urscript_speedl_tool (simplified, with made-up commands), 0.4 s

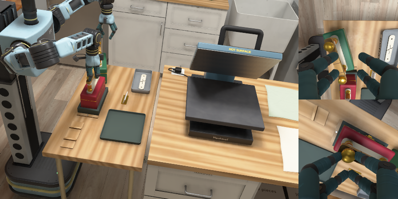R -204 883 1284, 0 100 0, -33 0 94, 18, tips 18 -17 130, 19 17 131, -19 6 127, -19 -6 127. L -174 829 1635, 0 100 0, 99 0 -13, 35, tips 18 26 131, 19 -25 131, -19 -25 131, -19 25 131. Base. Camera 1090, 5 61 79, 100 -9 0

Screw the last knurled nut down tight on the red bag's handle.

right: speedl(in_tool([-0.001, -0.005, -0.001, -0.01, 0.00, 0.24]), a=5)
right: rq_move(196)
right: set_thumb([-0.001, -0.048, 0.013])
right: set_index([0.000, 0.069, 0.025])
right: set_middle([0.000, 0.037, 0.014])
right: set_ring([0.000, -0.037, 0.014])
left: speedl(in_tool([0.000, 0.000, 0.000, 0.00, 0.00, 0.00]), a=5)
left: rq_move(176)
left: set_thumb([0.000, 0.000, 0.000])
left: set_index([0.000, 0.000, 0.000])
left: set_middle([0.000, 0.000, 0.000])
left: set_ring([0.000, 0.000, 0.000])
set_base([0.000, 0.000, 0.000])
